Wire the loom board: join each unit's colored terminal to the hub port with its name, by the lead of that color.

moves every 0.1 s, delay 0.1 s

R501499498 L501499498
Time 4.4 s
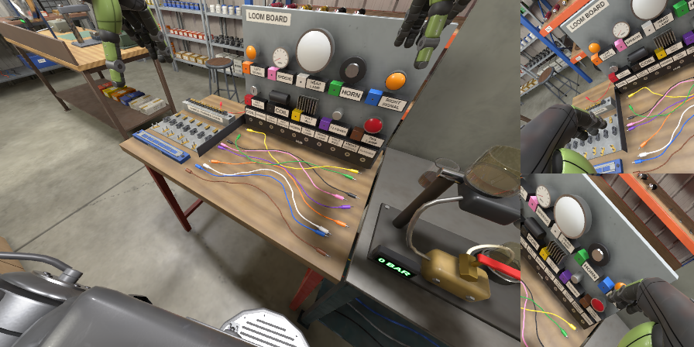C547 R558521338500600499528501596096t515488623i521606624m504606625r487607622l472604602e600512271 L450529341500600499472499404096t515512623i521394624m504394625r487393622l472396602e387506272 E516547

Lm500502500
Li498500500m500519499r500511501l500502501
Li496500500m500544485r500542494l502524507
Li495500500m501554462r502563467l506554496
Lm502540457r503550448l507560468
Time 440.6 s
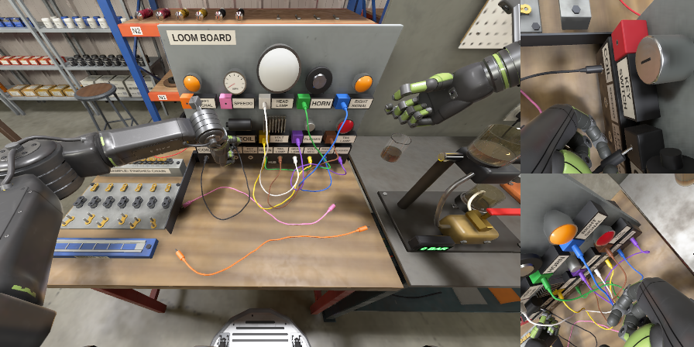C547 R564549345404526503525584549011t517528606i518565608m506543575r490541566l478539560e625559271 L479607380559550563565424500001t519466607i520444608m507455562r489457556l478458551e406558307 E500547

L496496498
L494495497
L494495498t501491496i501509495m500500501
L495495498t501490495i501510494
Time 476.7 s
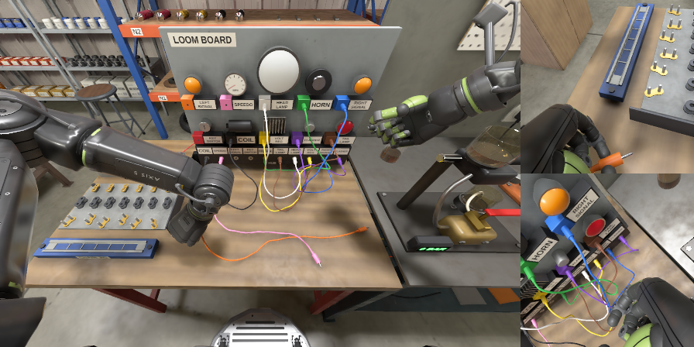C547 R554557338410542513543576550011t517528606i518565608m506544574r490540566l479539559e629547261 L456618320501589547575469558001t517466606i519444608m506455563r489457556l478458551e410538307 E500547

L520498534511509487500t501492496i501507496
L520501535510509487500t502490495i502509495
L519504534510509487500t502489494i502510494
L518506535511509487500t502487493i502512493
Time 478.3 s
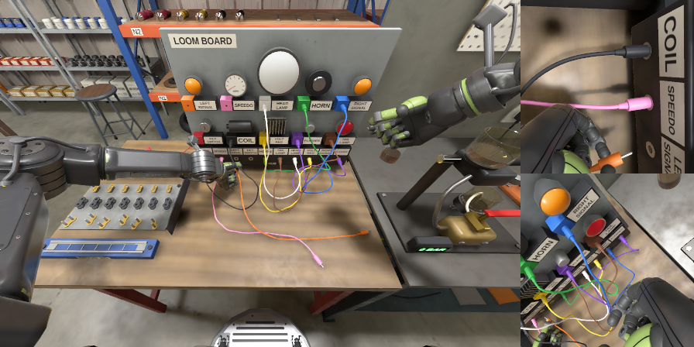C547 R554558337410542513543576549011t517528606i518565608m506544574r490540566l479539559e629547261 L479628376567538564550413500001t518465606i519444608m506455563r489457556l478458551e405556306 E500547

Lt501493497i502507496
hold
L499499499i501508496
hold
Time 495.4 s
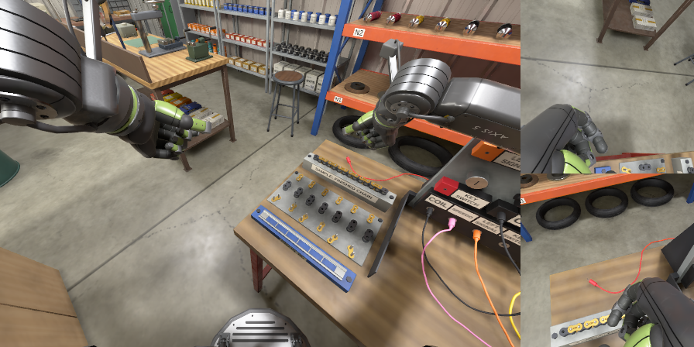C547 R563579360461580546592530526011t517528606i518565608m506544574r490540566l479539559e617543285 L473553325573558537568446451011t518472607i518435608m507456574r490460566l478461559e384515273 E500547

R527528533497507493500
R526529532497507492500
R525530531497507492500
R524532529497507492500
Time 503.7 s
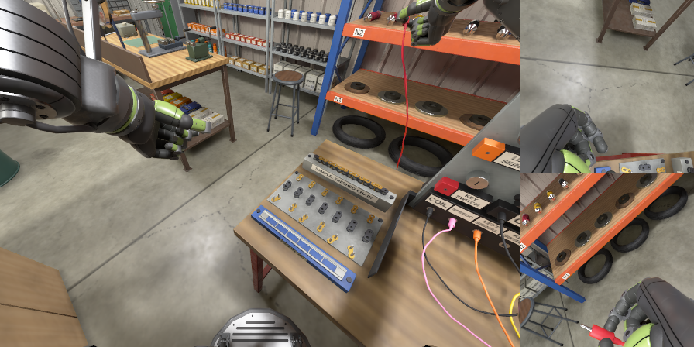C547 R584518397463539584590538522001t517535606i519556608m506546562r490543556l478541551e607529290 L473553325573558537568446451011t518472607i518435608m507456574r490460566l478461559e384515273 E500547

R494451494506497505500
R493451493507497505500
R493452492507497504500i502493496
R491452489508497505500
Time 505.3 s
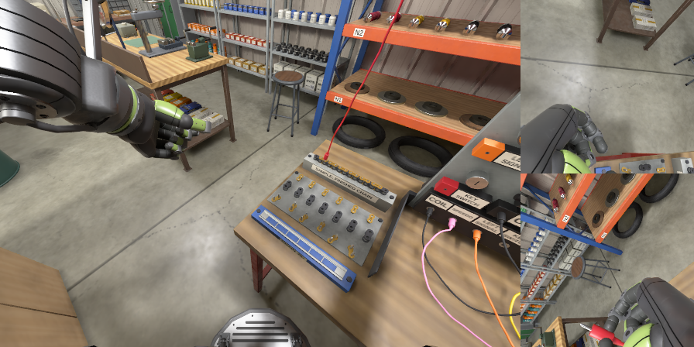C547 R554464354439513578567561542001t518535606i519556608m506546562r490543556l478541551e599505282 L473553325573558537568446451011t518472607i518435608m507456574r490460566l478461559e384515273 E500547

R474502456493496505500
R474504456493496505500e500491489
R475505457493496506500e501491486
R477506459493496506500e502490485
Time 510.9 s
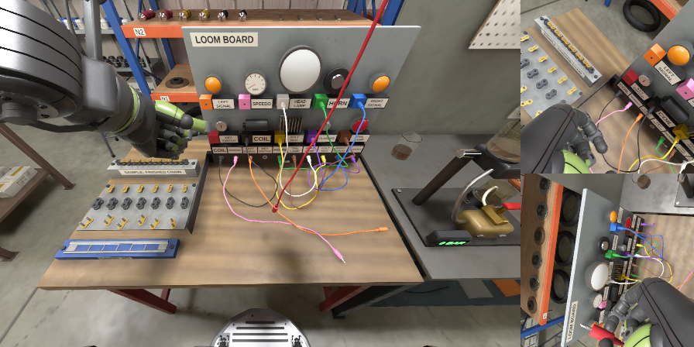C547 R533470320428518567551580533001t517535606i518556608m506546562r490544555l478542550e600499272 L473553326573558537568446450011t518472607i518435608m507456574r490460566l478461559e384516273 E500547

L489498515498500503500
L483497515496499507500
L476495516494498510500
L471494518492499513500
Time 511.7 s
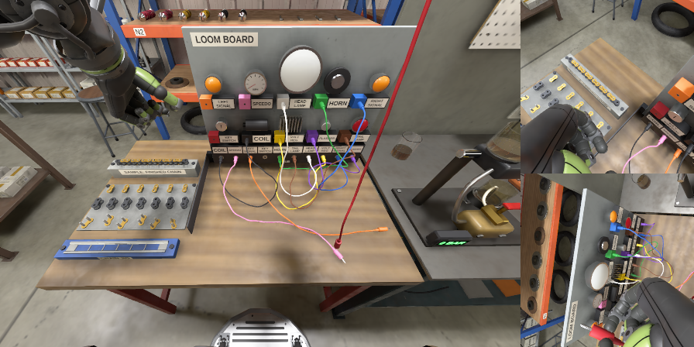C547 R533469320428519567551580532001t517535606i518556608m506546562r490544555l478542550e600499272 L453551343552581526583459461011t518472607i518435608m507456574r490460566l478461559e388514276 E500547

L484497513497499507500
L489497509498499504500
L494498504499500502500
hold
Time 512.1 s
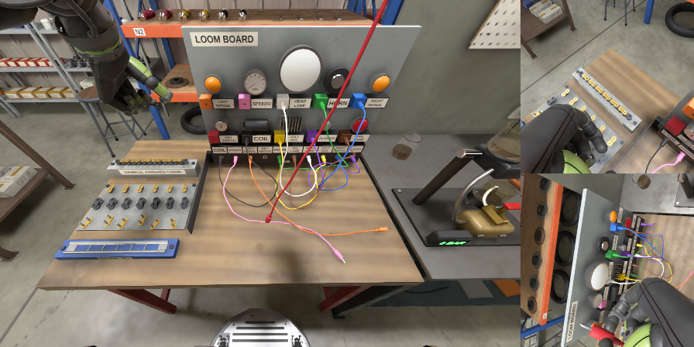C547 R533469319428519567551580533001t517535606i518556608m506546562r490544555l478542550e600498272 L447550347546586522586464463011t518472607i518435608m507456574r490460566l478461559e389513278 E500547

hold
hold
hold
hold
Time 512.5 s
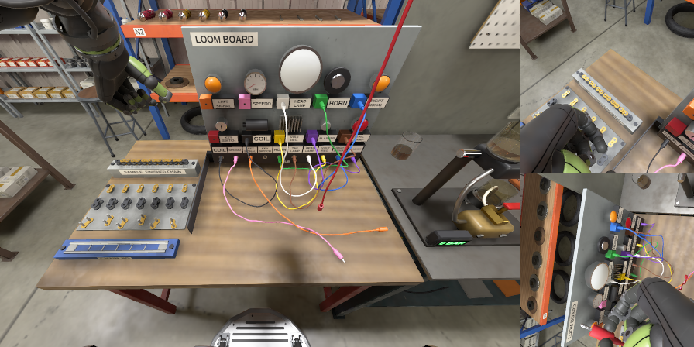C547 R533469319428519567551580533001t517535606i518556608m506546562r490544555l478542550e600498272 L447550347546586523586464463011t518472607i518435608m507456574r490460566l478461559e389513278 E500547

hold
hold
R499492499
R496485499500499500500
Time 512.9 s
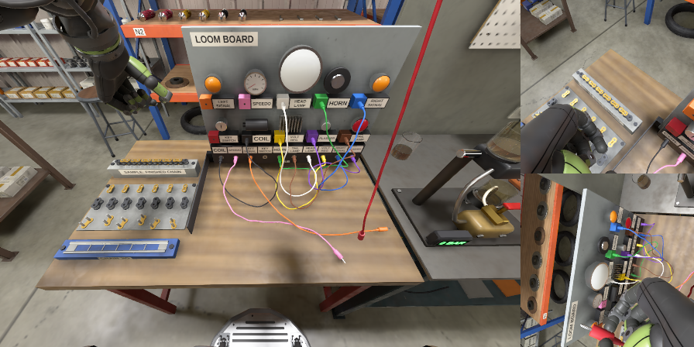C547 R533468320428519567551580533001t517535606i518556608m506546562r490544555l478542550e599498272 L447550347546586523586464463011t518472607i518435608m507456574r490460566l478461559e389513278 E500547

R487481501500496500500
R477482503500493500500
R466492505501490500500
R457503507501489500500t502509496i502491495
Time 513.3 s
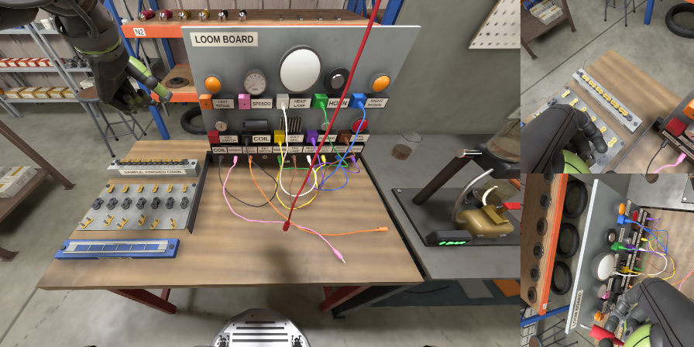C547 R523462321422519559547580537001t517535606i518556608m506546562r490544555l478542550e591494275 L447550347546586523586464463011t518472607i518435608m507456574r490460566l478461559e389513278 E500547

R455513508500490500500t502511495i502489494
R455518507500490500500t502512494i502489493
R456523507501490500500
R458526506501490501500i503488493
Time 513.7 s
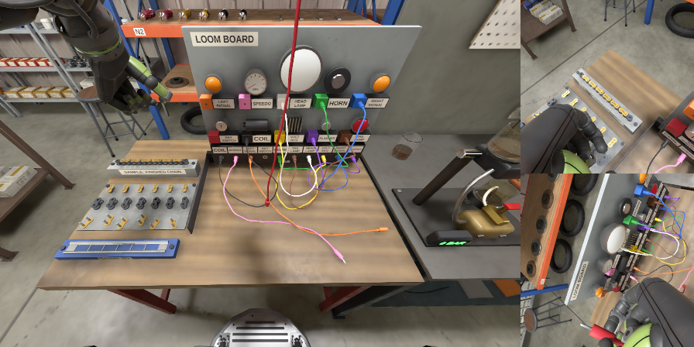C547 R503470324414519547541580544001t518535606i519556608m506546562r490544555l478542550e585495282 L447551347546586523586464463011t518472607i518435608m507456574r490460566l478461559e389513278 E500547

R461529505500490501500t502513493i502487492
R464531505500490500500t502514492i503486491
R472533503
R482534501500498500500t502510495i501490494e503511510
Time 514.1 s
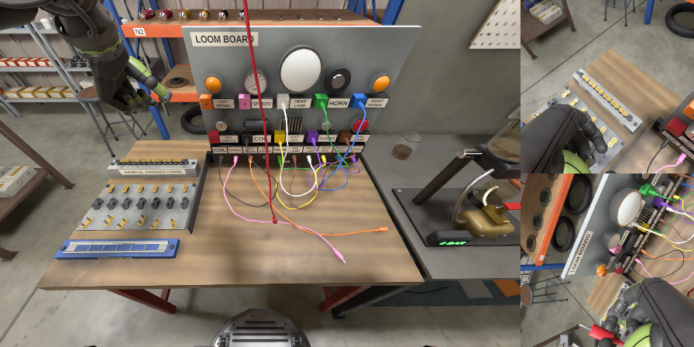C547 R487484327408518536535580549001t518535606i519556608m506546562r490544555l478542550e581501290 L447551347546586523586464463011t518472607i518435608m507456574r490460566l478461559e389513278 E500547

R492536499t502506497i501493496e509512507
R498538497t501507497
R499539497t501508496i501492495
R496539498t501510495i501490494
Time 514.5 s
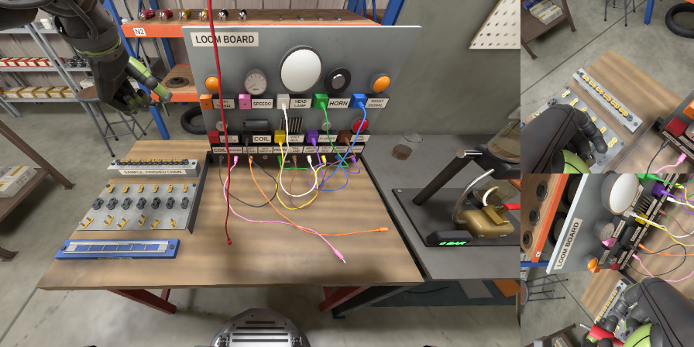C547 R484501326408518536535580549001t518535606i519556608m506546562r490544555l478542550e585506293 L447551347546586523586464463011t518472607i518435608m507456574r490460566l478461559e389513278 E500547

R491541498t502511495
R487543496
R484544494
R483544493
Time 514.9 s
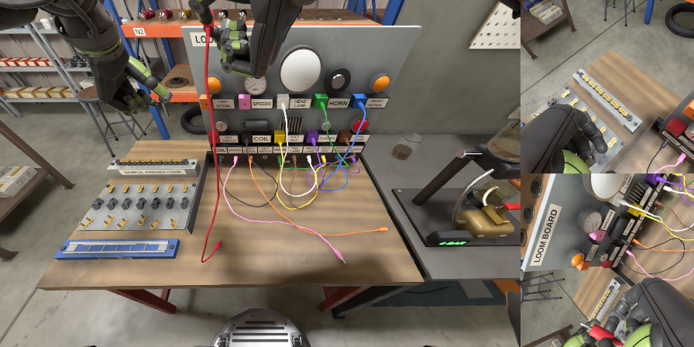C547 R478522325408518536535580549001t518535606i518556608m506546562r490544555l478542550e585512298 L447551347546586523586464463011t518472607i518435608m507456574r490460566l478461559e389513278 E500547

R483543492e489508511
R482542491500499500500e486508511
R482543492
R482543495
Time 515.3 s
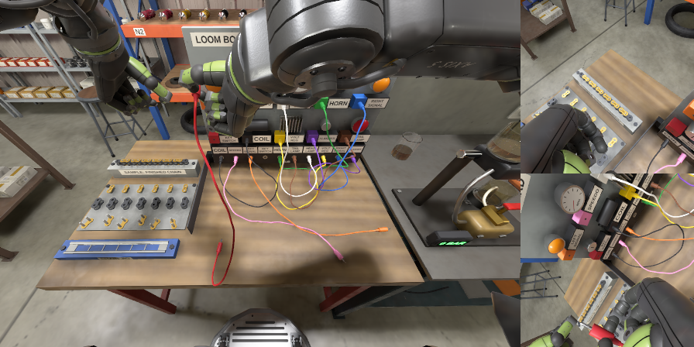C547 R471539323408518535535580549001t518535606i519556608m506546562r490544555l478542550e579516303 L447551347546586523586464463011t518472607i518435608m507456574r490460566l478461559e389513278 E500547

R482543499
R483543502
R484543507e481521514
R486542512499501500500e482522512
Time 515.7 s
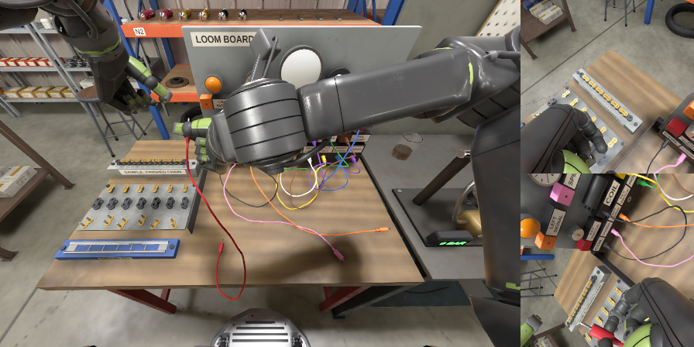C547 R463558324408518535535580549001t518535606i519556608m506546562r490544555l478542550e569525309 L447551347546586523586464463011t518472607i518435608m507456574r490460566l478461559e389513278 E500547

R489540516497505500500t501511494i502489493
R490541519494508499500t501512494i502488493
R491540522493510499500t501513493i501487492
R492538523493510499500t502514492i499487491
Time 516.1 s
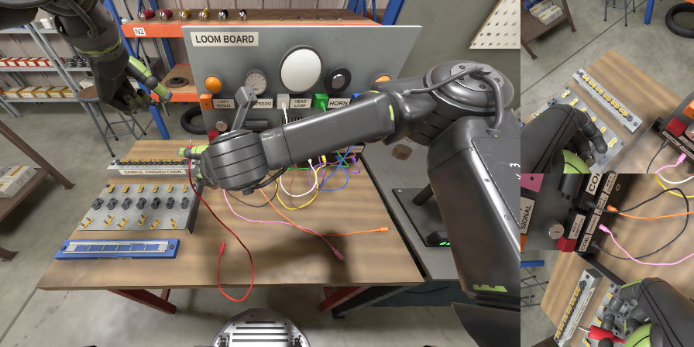C547 R458576333412522543540583540000t517535606i523555608m506546562r490544555l478542550e561535314 L447551347546586523586464463011t518472607i518435608m507456574r490460566l478461559e389513278 E500547

R493537525493510499500t504515491i499486491e481520505
R495535528492511499500
R496533530492511499500i503486491
R497531533492511499500
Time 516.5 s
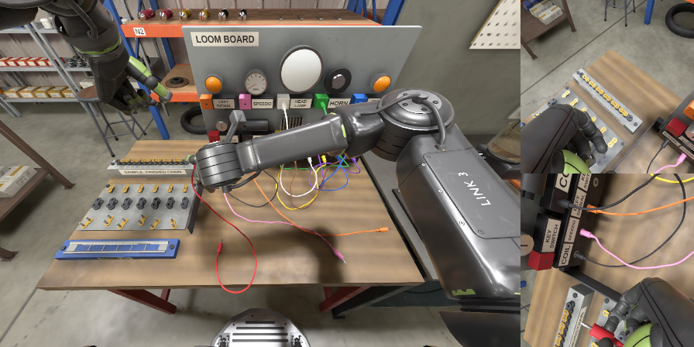C547 R455592346420528553546586523000t518535606i519556608m506546562r490544555l478542550e553544316 L447551347546586523586464463011t518472607i518435608m507456574r490460566l478461559e390513278 E500547

R498527536493510499500
R499523539493510499500
R500517538493510499500e482521500
R500511535494509500500e483528498
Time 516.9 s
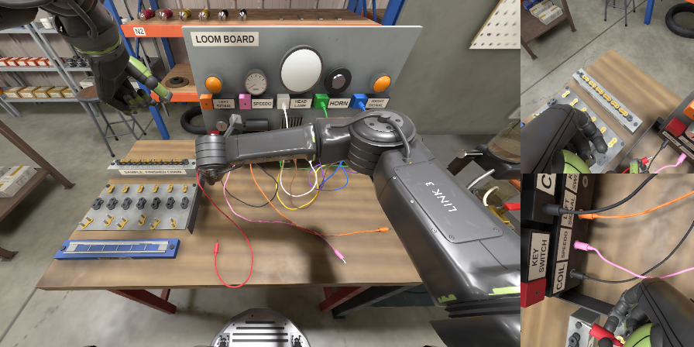C547 R455602362430536561550587507000t518535606i519556608m506546562r490544555l478542550e546552316 L447550347546586523586464463011t518472607i518435608m507456574r490460566l478461559e390513278 E500547

R501507531496506500500t502513493i503488492e487526497
R502503526t502514492i503487491
R502502519500501500500t502513493i503488492
R501498514t501512494i502489493
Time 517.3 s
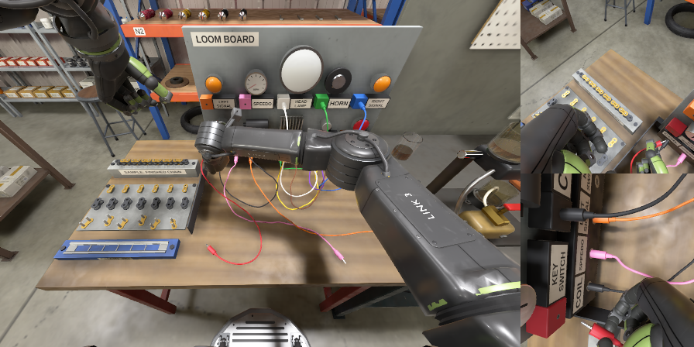C547 R455606374433538564550587500001t518535606i519556608m506546562r490544555l478542550e542560315 L447551347546586523586464463011t518472607i518435608m507456574r490460566l478461559e390513277 E500547

R501498507t501507497i502493496
Ri500493496
hold
hold
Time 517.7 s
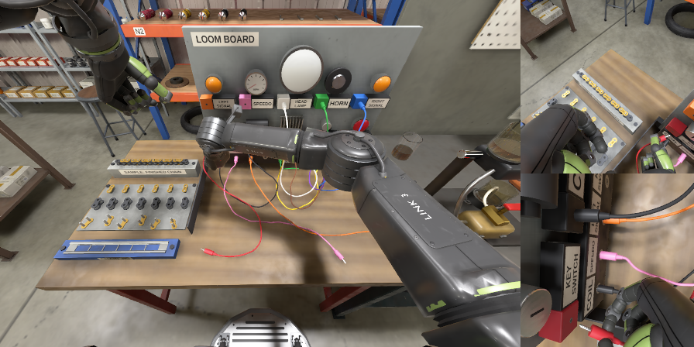C547 R454605376433538564550587501001t518535606i519556608m506546562r490544555l478542550e541560315 L447551347546586523586464463011t518472607i518435608m507456574r490460566l478461559e390513278 E500547

hold
hold
hold
hold
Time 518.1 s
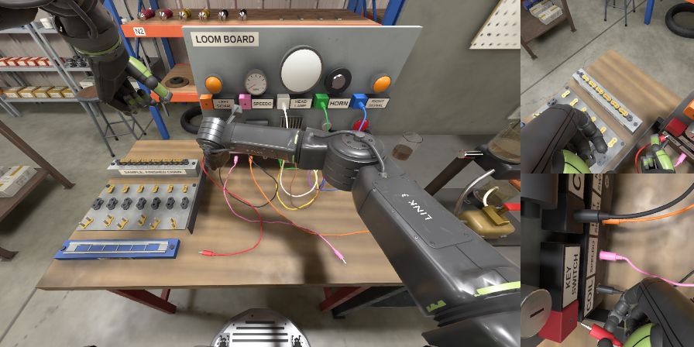C547 R455605376433538564550587501001t518535606i519556608m506546562r490544555l478542550e541560315 L447551347546586523586464463011t518472607i518435608m507456574r490460566l478461559e390513278 E500547

hold
hold
hold
hold
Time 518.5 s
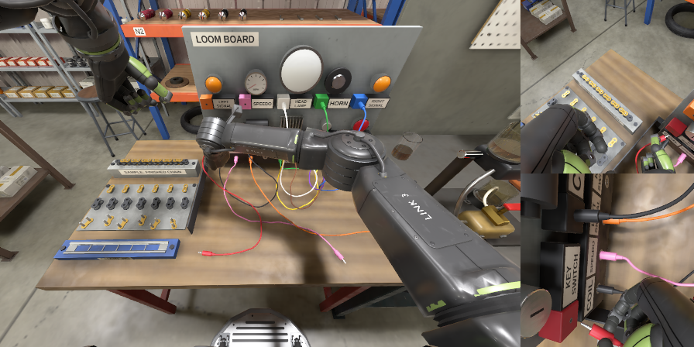C547 R455605376433538564550587501001t518535606i519556608m506546562r490544555l478542550e541560315 L447551347546586523586464463011t518472607i518435608m507456574r490460566l478461559e390513278 E500547

R501499500
R500499502
R500499503
R500499504
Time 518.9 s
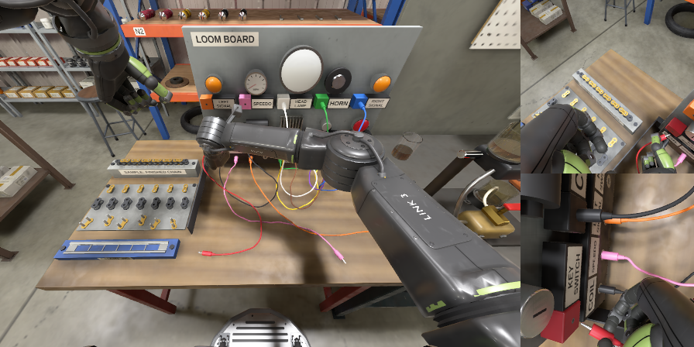C547 R454605378433538564550587501001t518535606i519556608m506546562r490544555l478542550e540560314 L447551347546586523586464463011t518472607i518435608m507456574r490460566l478461559e390513278 E500547

R501499503
R501499502
R502498503
R502498503
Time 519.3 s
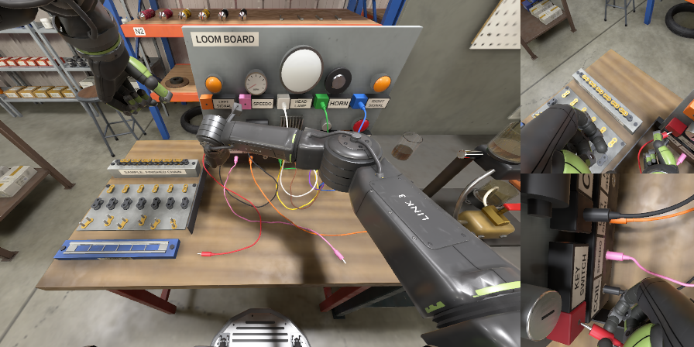C547 R454605380433538564550587501001t518535606i519556608m506546562r490544555l478542550e539560314 L447551347546586523586464463011t518472607i518435608m507456574r490460566l478461559e390513278 E500547

R503497501
R505497499
R507496498
R507495499
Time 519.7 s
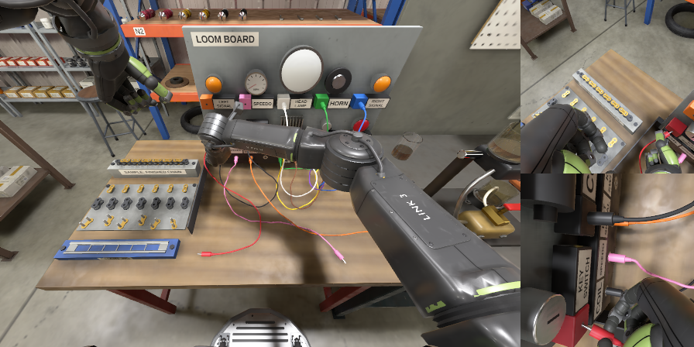C547 R456605380433538564550587501001t518535606i519556608m506546562r490544555l478542550e541560315 L447551347546586523586464463011t518472607i518435608m507456574r490460566l478461559e390513278 E500547

R507495500
R507496500t501508496i502492495
R505496500t501509495i502491494
R503497501t500512494i502488493
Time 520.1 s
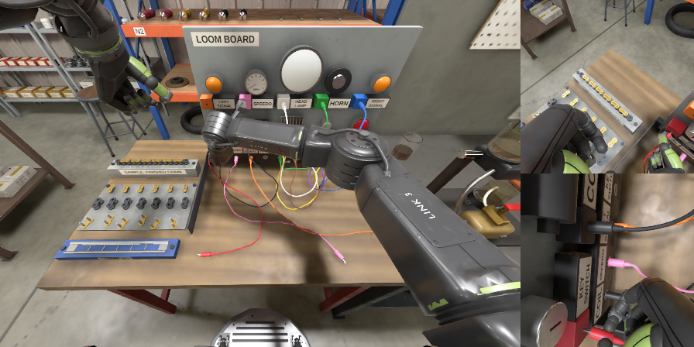C547 R457604380433538564550587500001t518535606i519556609m506546562r490544555l478542550e543559315 L448551347546586523586464463011t518472607i518435608m507456574r490460566l478461559e390513278 E500547

R502497502t501513493i502486492
Rt502515492i502485490
R501498500t503516491i501484489
Ri502483489
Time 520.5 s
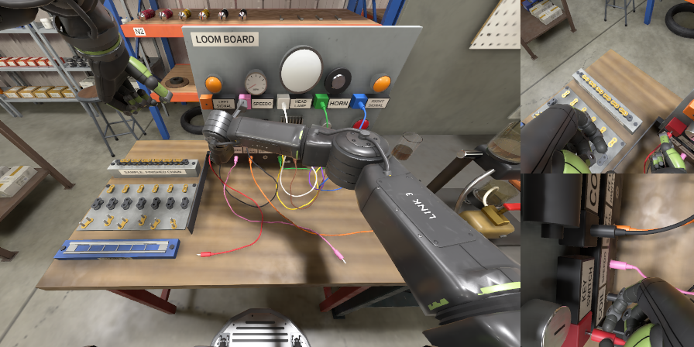C547 R458604381433538564550587501001t517535607i519557609m506546562r490544555l478542550e542559315 L447551347546586523586464463011t518472607i518435608m507456574r490460566l478461559e390513278 E500547

Rt502514492i503485490
Rt502510495i502489494
Rt502508496i502491495
hold
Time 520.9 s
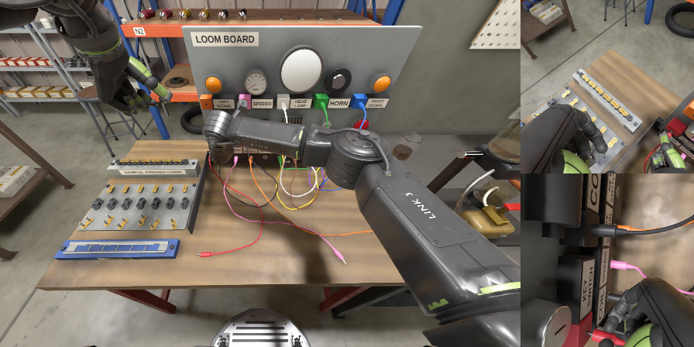C547 R458604381433538564550587501001t517535607i518557609m506546562r490544555l478542550e542559315 L447551347546586523586464463011t518472607i518435608m507456574r490460566l478461559e390513278 E500547

hold
hold
R501498500t501509495i501490494
R502497503t501510495
R502497506
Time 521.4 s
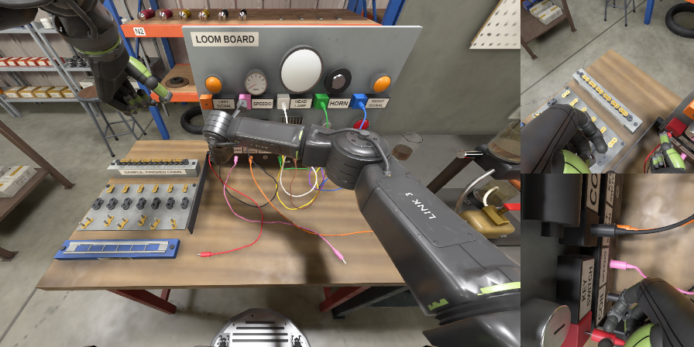C547 R458604381433538564550587501001t517535607i518557609m506546562r490544555l478542550e542559315 L447551347546586523586464463011t518472607i518435608m507456574r490460566l478461559e390513278 E500547

R502497509t502511494i503488492
R502498510t502513493i503486491
R502498510t503515492i504484490
R502498510t504517491i504483489
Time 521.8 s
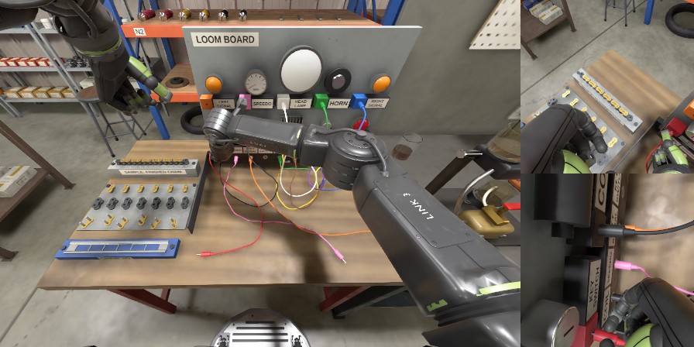C547 R458604384433538563550587500001t516535606i518557609m506546562r490544555l478542550e540559315 L447551347546586523586464463011t518472607i518435608m507456574r490460566l478461559e390513278 E500547

R502498509t504518490i504482487
R502498510t504519489i504481486
R502498511i504481487
R503498511
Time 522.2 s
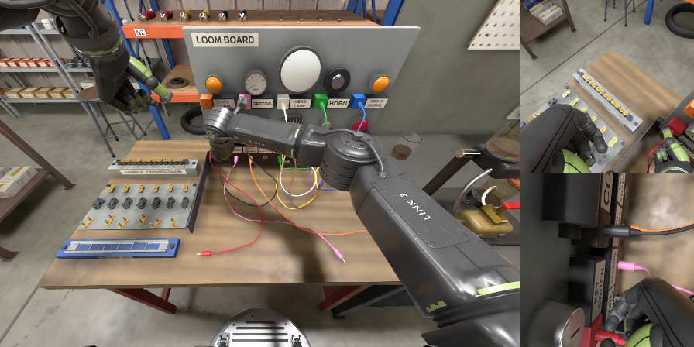C547 R457604386433538563550587500001t515536605i518557609m506546562r490544555l478542550e539560316 L447550347546586523586464463011t518472607i518435608m507456574r490460566l478461559e390513279 E500547

R503498511
R503498511
hold
hold
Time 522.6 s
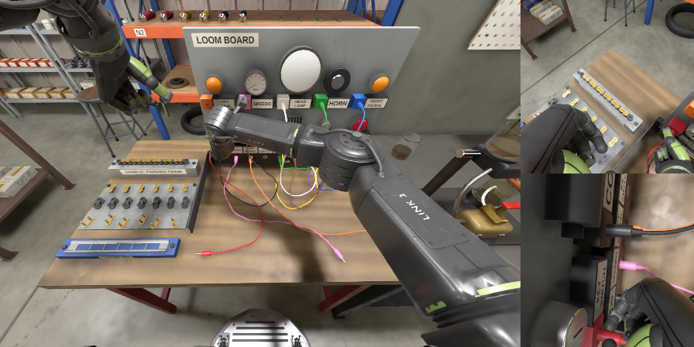C547 R457603386433538563550587500001t514536605i518557609m506546562r490544555l478542550e539560316 L447550347546586523586464463011t518472607i518435608m507456574r490460566l478461559e390513279 E500547

R503498506t505517491i504481487m500499501r500499501l501499501
R503498502t504509496i502489493m500499504r500499502l501498503
R503498501t504499500i500501497m500499506r500499505l501498506
Rt503493501i499508498m500498508r500498508
Rt503492502i499508499m500499505r500498507l500499504
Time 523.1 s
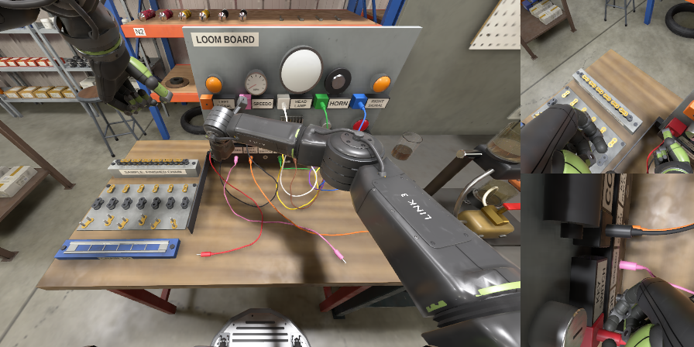C547 R458603385433538564550587500001t516535605i518558607m506544567r490542560l479540555e540559315 L447551347546586523586464463011t518472607i518435608m507456574r490460566l478461559e390513278 E500547

Ri499507501r500499505
Rt501498501i500502501m500500502r500500503l500500502
R501499498t500501500m500500504r500500503
R501499497t500501500l500500502 L501500498i500499500
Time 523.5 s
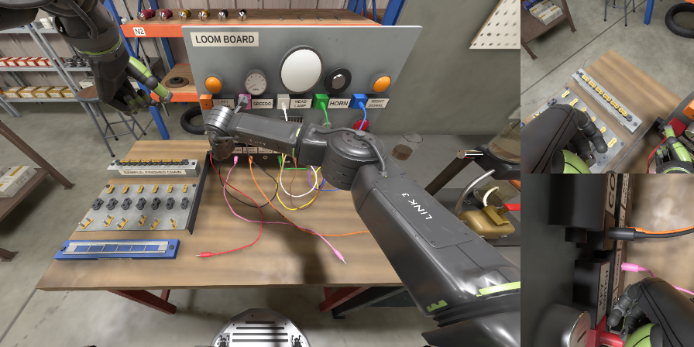C547 R458603385433538564550587501012t518528607i518566608m506543572r490540566l478540558e540559315 L447551347546586523586464463011t518472607i518435608m507456574r490460566l478461559e390513278 E500547

R503498492 L503505495
R505496484 L505512490500499500500
R508492476 L508519484500497501500
R510488470500498499500r500500499 L509523479500494501500
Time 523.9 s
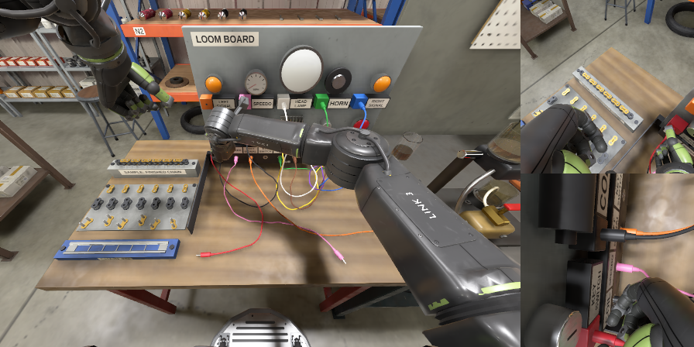C547 R459602380433538564550587501011t518529607i518566608m506543575r490540567l478540560e546558315 L449554344546586523586464464011t518471607i518434608m507456574r490460566l478461559e389514277 E500547

R513485468501493497500 L511527477499489502500
R515483470502487494500 L511528477498485503500e512493509
R520480471503484493500 L511528477497482504500
R525477472503483493500 L510527478497481503500
